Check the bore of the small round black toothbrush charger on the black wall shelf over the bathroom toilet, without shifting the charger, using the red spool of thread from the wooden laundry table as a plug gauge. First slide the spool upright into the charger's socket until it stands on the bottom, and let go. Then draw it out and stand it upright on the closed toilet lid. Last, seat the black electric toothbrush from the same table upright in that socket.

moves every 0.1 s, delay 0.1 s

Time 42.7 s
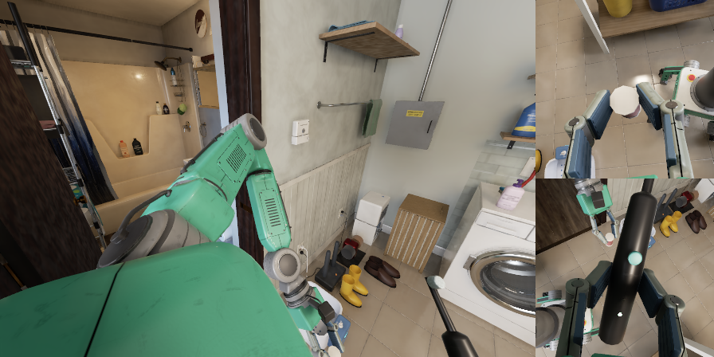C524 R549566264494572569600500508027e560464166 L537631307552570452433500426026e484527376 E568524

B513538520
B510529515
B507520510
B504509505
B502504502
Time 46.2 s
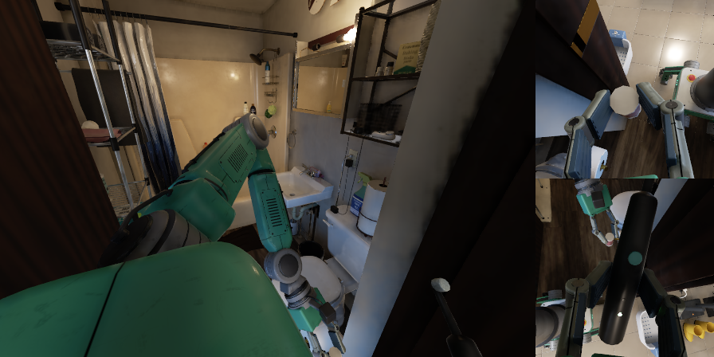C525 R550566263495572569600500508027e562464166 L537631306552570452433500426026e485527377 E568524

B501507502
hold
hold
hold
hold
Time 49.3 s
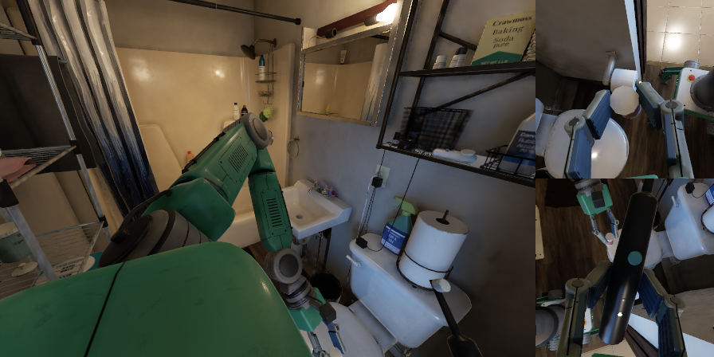C525 R550566263495572569600500508027e563464167 L537631306552570452433500426026e486526377 E568524

B501509499
B500506500
B501512501
B501524501
B502536502
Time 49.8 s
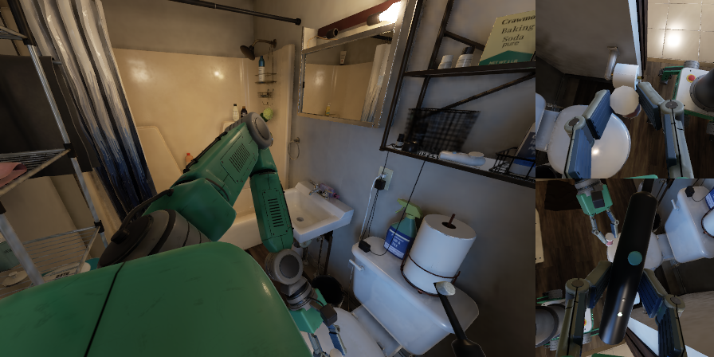C524 R550566263494571570600500508027e562464169 L537630306552571453433500426026e485526380 E568524

B502547503
B503555504
B503560505
B503563505
B504564505
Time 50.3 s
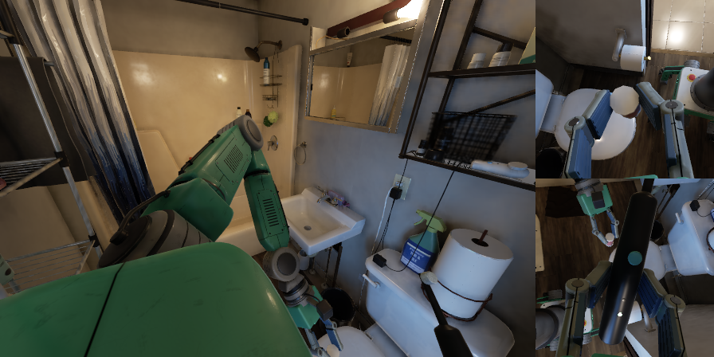C524 R548566266495572569600500508027e559464175 L536631309552571452433500426026e479528383 E568524

B504563505
B503562505
B503559504
B503553504
B502545504
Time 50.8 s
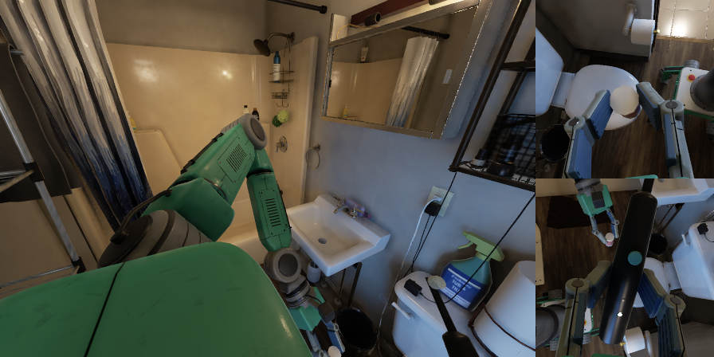C524 R549566264495572569600500508027e561464170 L537631307552571452433500426026e483527379 E568524

B502535503
B502525502
B501514501
B504506502
B514507506
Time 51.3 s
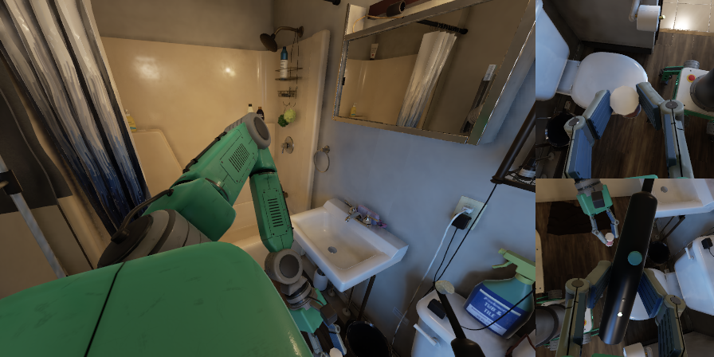C525 R550566262495572569600500508027e563464165 L538631305552570452433500426026e487526376 E568524

B527515512
B538522517
B543526519
B542525519
B535520516
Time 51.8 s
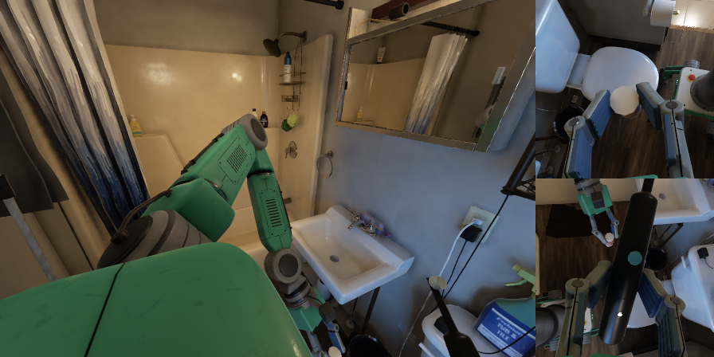C524 R549566265494571570600501508027e560464173 L537631309552571453433500426026e482527383 E568524

B521511510
hold
hold
hold
hold
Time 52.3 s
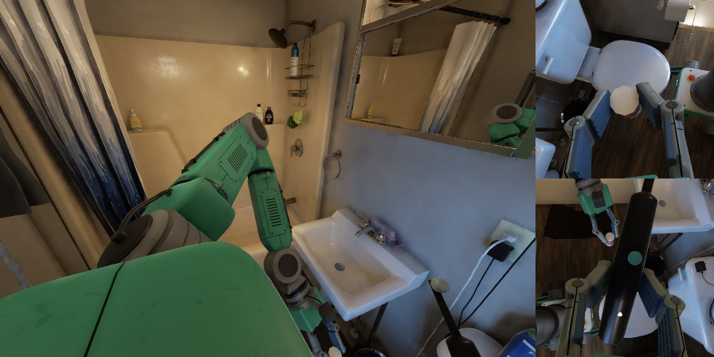C525 R550566262495572569600500508027e562464166 L537631305553570452433500426026e486526376 E568524

hold
hold
hold
hold
hold
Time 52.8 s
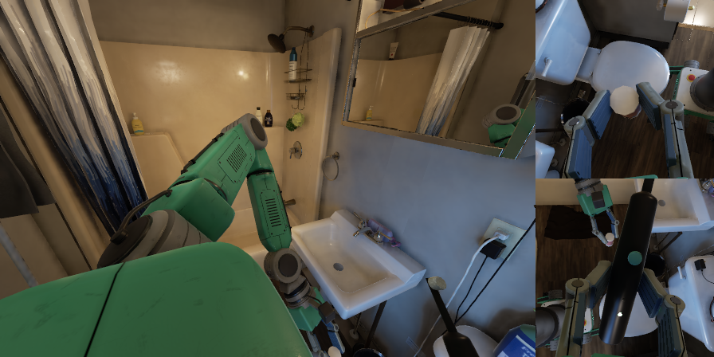C524 R549566264494572569600500508027e561464171 L537631307552571452433500426026e483527380 E568524

hold
R501499496 B500500500 E495501
E475504
E445508
E411513
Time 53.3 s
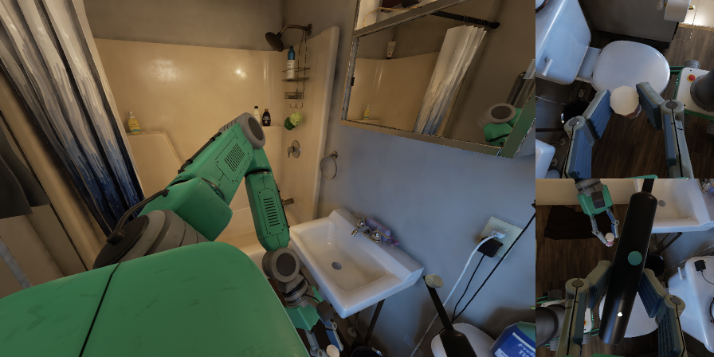C525 R548566265493572569599500510027e563464172 L535631308554571454435500424026e479527379 E566524

L499499499 E383517
E368519
E367520
E381518
E408514
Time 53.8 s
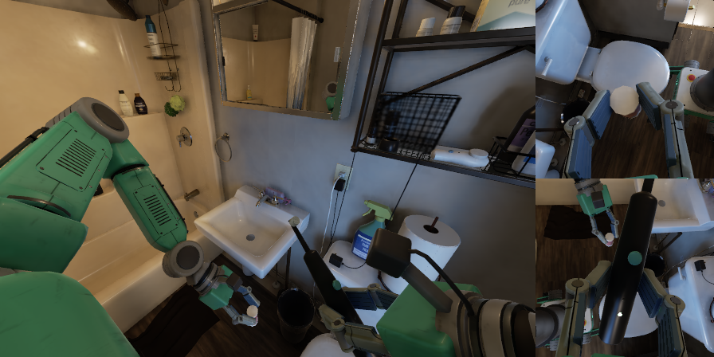C529 R520564286455572553577500564027e584462216 L484629313570571491488500401026e399525342 E533529

E444508
hold
hold
hold
hold
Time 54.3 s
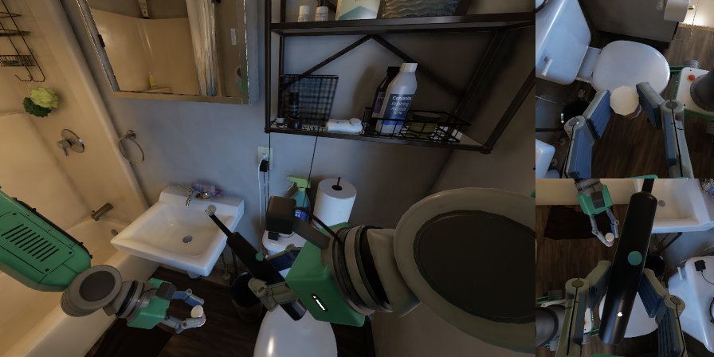C532 R500563289441572536553500585027e583461243 L458628304569571514520500402026e368524303 E514532

hold
hold
L507493507501497499500
L514487516501493497500
L521481525502490496500
L525477531503488495500
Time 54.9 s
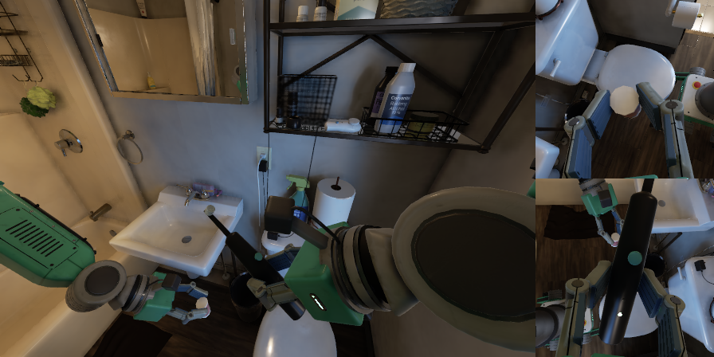C532 R500563289441572536552500585027e583461243 L462624309570569520527500404026e369523304 E514532

L527473533503486495500
L527471533503485495500e522486513
L527469532503484495500e527482513
L527467531503484496500
L526465529503484497500
